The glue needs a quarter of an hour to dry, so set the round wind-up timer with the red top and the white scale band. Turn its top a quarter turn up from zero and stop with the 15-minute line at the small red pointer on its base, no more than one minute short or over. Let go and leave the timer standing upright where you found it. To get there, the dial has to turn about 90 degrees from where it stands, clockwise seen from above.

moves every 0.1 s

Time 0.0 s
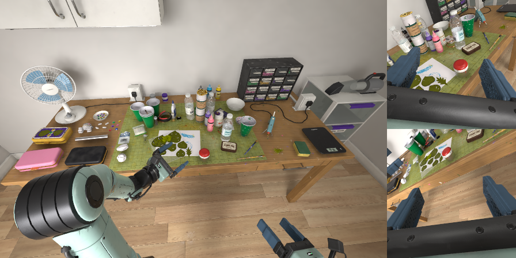C544 R565645294467535588589543517094e568567198 L486640359563517576566540436094e452565278

hold
L503503505498500500500
L508507514495499500500
L516515525490498500500
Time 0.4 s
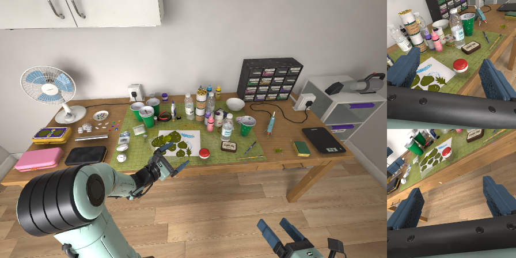C544 R565645294467535588589543517094e568567198 L487641360563518576566539436094e452565279

L524522535486497500500
L530529540482495500500
L535534541480493499500
L536537539479490499500
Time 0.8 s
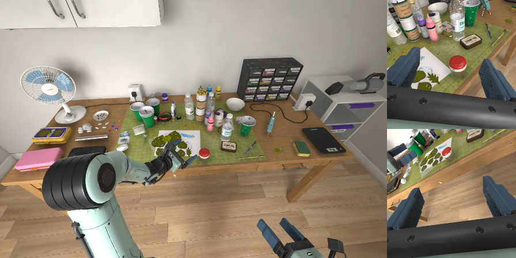C544 R565645294467535588589543517094e568567198 L497650374559533574570526433094e453568288

L537540535479487499500
L534539529481486499500
L531536522483485499500
L524531515487487499500e519514524
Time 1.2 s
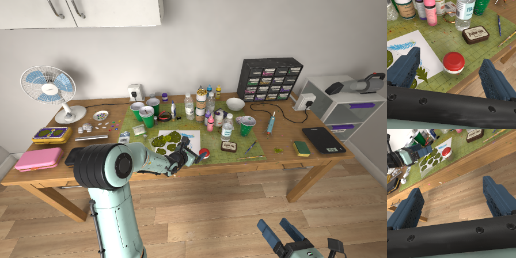C544 R565645294467535588589543517094e568567198 L507662383548547574580512441094e456574300

L517523510490490500500e524508515
L511519506493492500500e531504509
L509514505495493500500e539501503
L508513506495492500500e549500500
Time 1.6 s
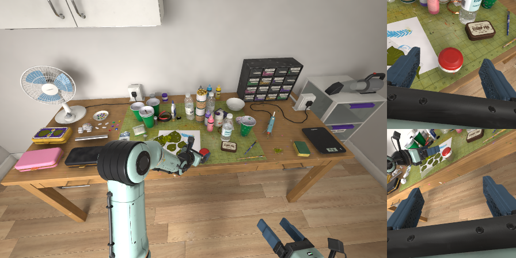C544 R565645294467535588589542517094e568567198 L511669385542553574585506447094e465576304

L509514507495490500500e561502496
L510515509495488499500e574507492
L511517510495484499500e589515485
L511516511495482499500e595522479
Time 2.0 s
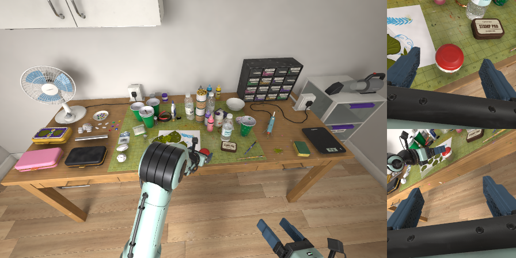C544 R565645294467535587589543517094e568567198 L514675388532558575591502459094e486578303

L509513510496481499500e590527474
L507510509498481499500e577529474
L504507506499484500500e558526477
L502504504500487500500e541521481
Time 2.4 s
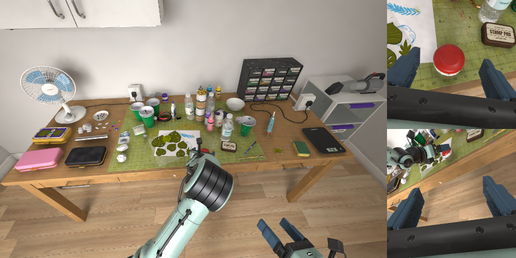C544 R565645294467535588589543517094e568567198 L516678390518560578597500477094e511586296

Le525513488
hold
hold
hold
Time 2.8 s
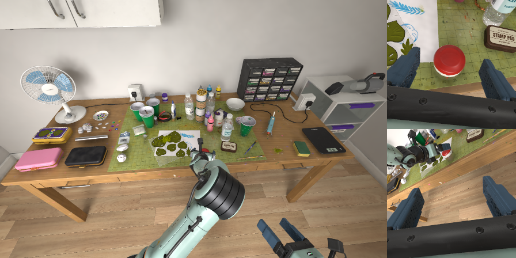C544 R565645294467535588589543517094e568567198 L516679391514560579598500482094e517589293

hold
hold
L500503502e503504501
L501507505e506509503
L502512510e510517507
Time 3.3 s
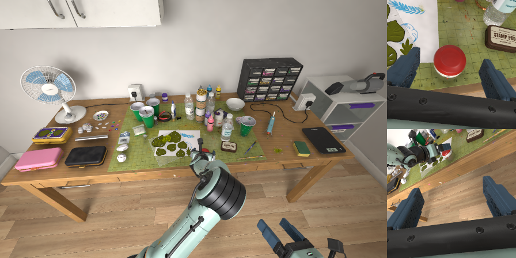C544 R565645294467535588589543517094e568567198 L516680392514560579598500482094e518590294

L503517515e513523510
L503518517e514526511
L503517516e514526510
L502513512e511521506
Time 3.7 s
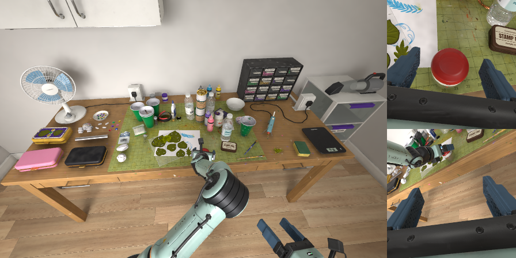C544 R565645294467535588589543517094e568567198 L517684396514560579598500482094e522598297

L501508508e509515504
Le505509502
L501502502
hold
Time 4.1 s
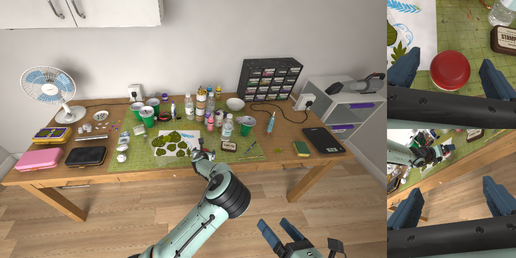C544 R565645294467535588589543517094e568567198 L518687398514560579598500482094e524602298

L500500500500500500460
L500500500500500500460
L500500500500500500460
L500500500500500500460
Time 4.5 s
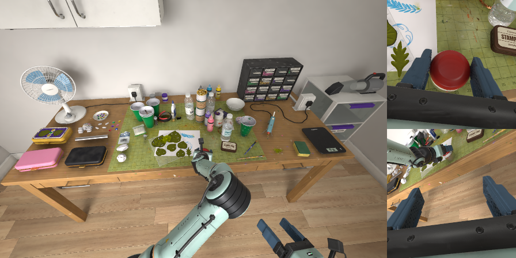C544 R565645294467535588589543517094e568567198 L518687398514560579598500482061e524602298

L500501500500500500490
L500504500500500500490e503505500
L500506500500501500490e505508500
L501507500499504500500e502507503
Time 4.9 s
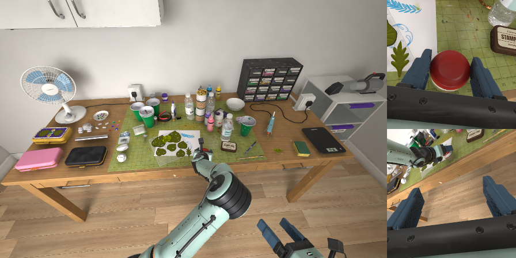C544 R565645294467535588589543517094e568567198 L518687398515560579598501481061e525602298

L501507500499508500500e497504507
L502507500499514500500
L502507500499518500500
L503507499499522500500
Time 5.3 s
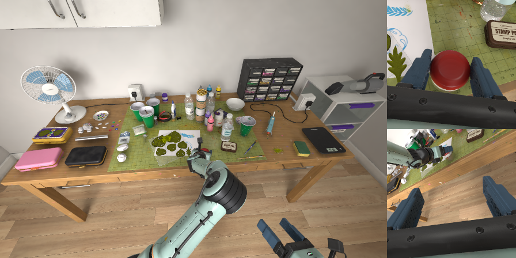C544 R565645295467535588589543517094e568567198 L518686398526560576595500467061e522602301

L503507499499524500500
L503507499499525500500
L503507499499526500500
L503507498499526500500e481509525
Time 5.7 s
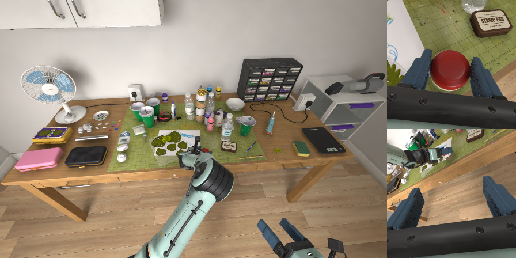C544 R565645295467535588589543517094e568567198 L519686398543560568584500446061e515601308

L503507498499526500500e483512524
L503507498499526500500
L503507498499526500500
L503507498499526500500
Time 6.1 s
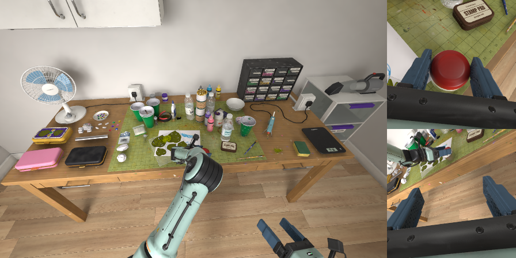C544 R565645295467535588589543517094e568568198 L519687398562560551563500423061e509604315

L503507498499525501500
L503507497499525501500
L502507497499526501500e486524521
L502507497499526501500e486526520
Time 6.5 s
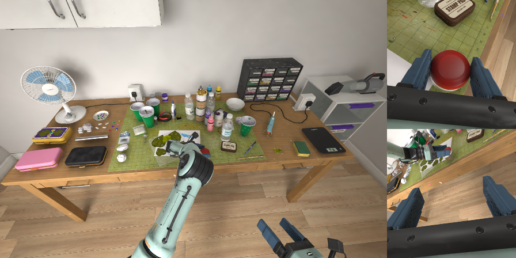C544 R565645295467535588589543517094e568568198 L520687397572560535543500410061e504609321

L502507497499526501500e485528520
L502507497499526501500e483528519
L502507497500526501500e482529519
L501507497500526501500e481531518
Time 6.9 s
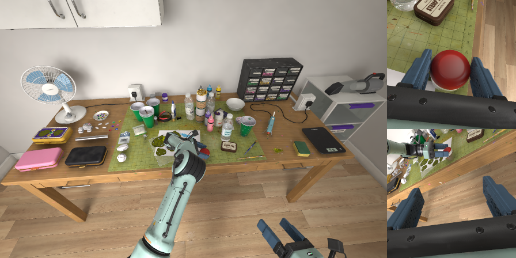C544 R565645295467535588589542517094e568568198 L520687396580560510513500401061e498617327

L501507497500525501500
L501507497499523501500
L501507497500521501500
L501507497500517501500
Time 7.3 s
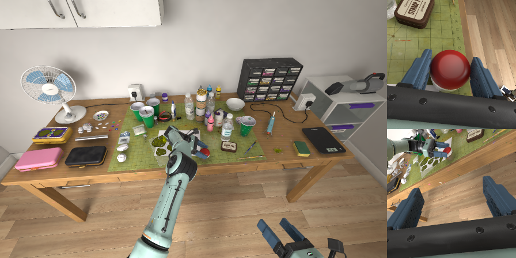C544 R565645294467535588589542517094e568567198 L520687395580560493490500400061e492625332

L501507498500513501500
L501507498500508501500
hold
hold
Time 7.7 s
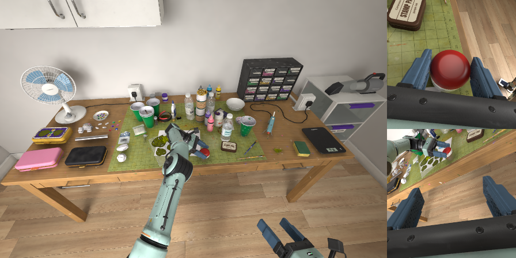C544 R565645294467535588589542517094e568567198 L520687395579560484479501402061e488630334

hold
hold
hold
hold
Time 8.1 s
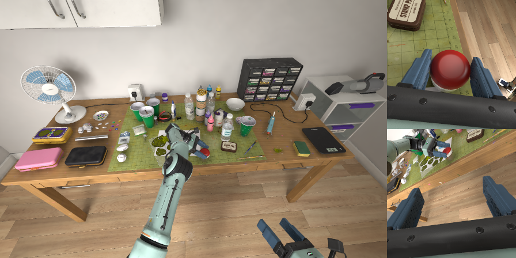C544 R565645294467535588589543517094e568567198 L520687395579560484479501402061e487630334

hold
hold
hold
hold
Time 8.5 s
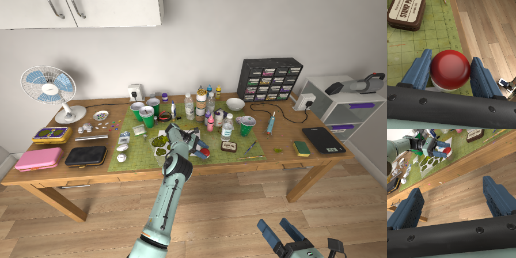C544 R565645294467535588589543517094e568567198 L520687395578560484479501402061e487630334

hold
hold
L501504499
L501501499499501501533
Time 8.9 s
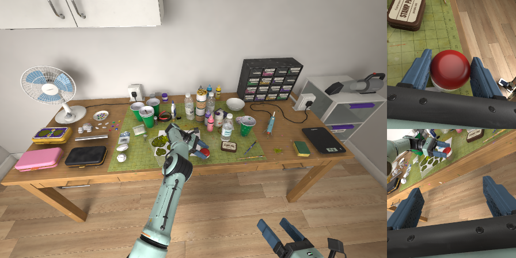C544 R565645294467535588589543517094e568567198 L520687395578560484479501402061e487630334

hold
L501500499
hold
L498498500
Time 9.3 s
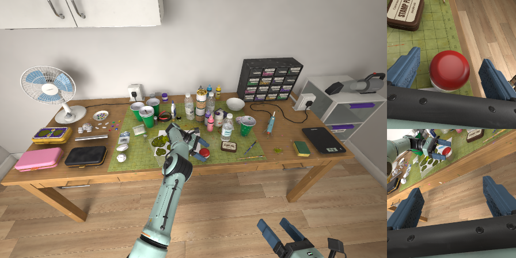C544 R565645294467535588589543517094e568567198 L520687394578560482478500402094e487630334

L493493502
L486485504
L475473506
L467463507
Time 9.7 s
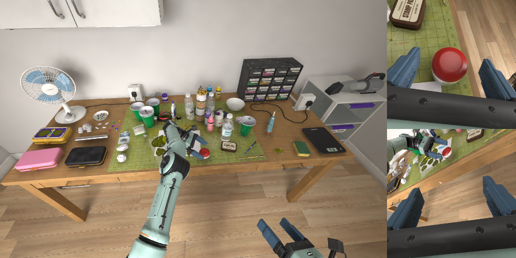C544 R565645294467535588589543517094e568567198 L516681395578560482478500402094e485629334

L460457509
L460457509
L465463507
L474472505
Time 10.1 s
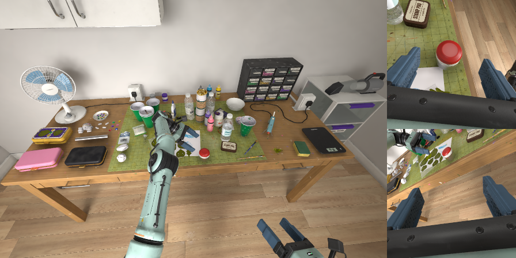C544 R565645294467535588589543517094e568567198 L504669398578560483478500402094e475626335

L484483503
hold
hold
hold
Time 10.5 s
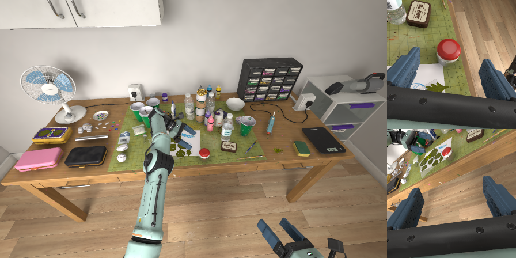C544 R565645294467535588589543517094e568567198 L501665398578560482478500402094e470626335

hold
hold
L500500500
hold
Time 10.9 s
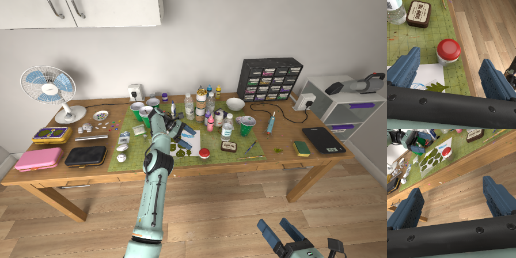C544 R565645294467535588589543517094e568567198 L501665398578560482478500402094e470626335

hold
hold
hold
hold
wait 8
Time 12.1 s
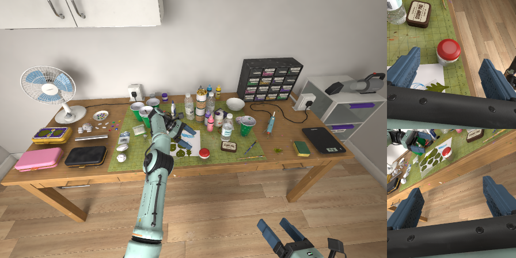C544 R565645294467535588589543517094e568567198 L501665398578560482478500402094e470626335

hold
hold
hold
hold
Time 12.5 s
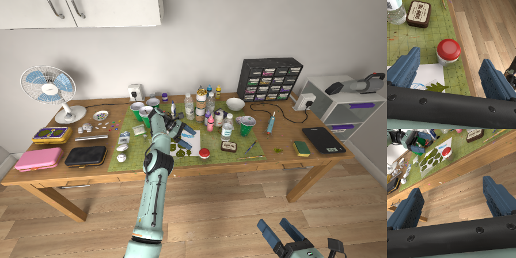C544 R565645294467535588589543517094e568567198 L501665398578560482478500402094e470626335

hold
hold
hold
hold
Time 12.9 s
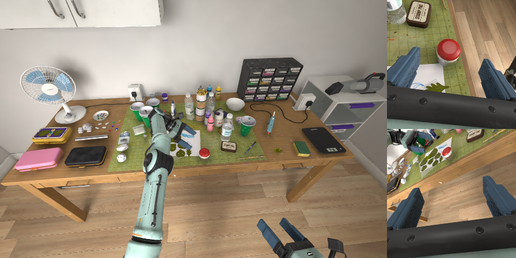C544 R565645294467535588589543517094e568567198 L501665398578560482478500402094e470626335

hold
hold
hold
hold
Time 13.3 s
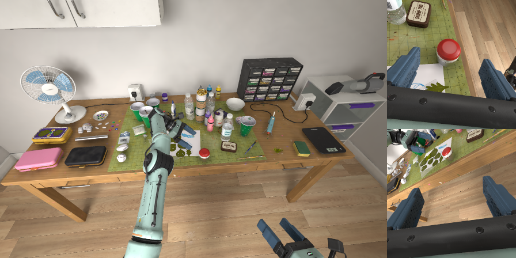C544 R565645294467535588589543517094e568567198 L501665398578560482478500402094e470626335

hold
hold
hold
hold
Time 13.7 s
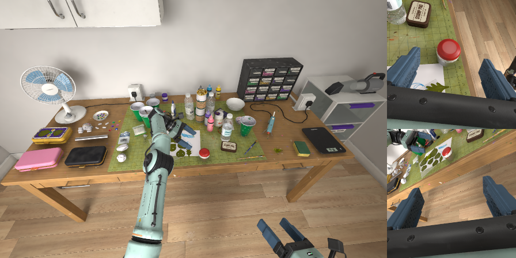C544 R565645294467535588589543517094e568567198 L501665398578560482478500402094e470626335

done
